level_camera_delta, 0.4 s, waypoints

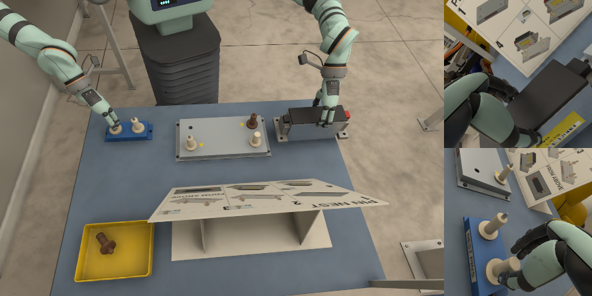R -315 604 423, 1 100 0, 70 -1 -71, 30, tips 13 18 105, 17 60 105, 4 61 105. L 298 568 430, 0 100 0, -8 0 100, 49, tips 13 -8 105, 17 -70 106, 3 -71 106. Base. Camera 677, 3 87 48, 100 -3 0

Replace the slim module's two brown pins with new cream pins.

R499509503500500500500t500500500i500501500 L499493501500500500485t503460488i499527494m500516496
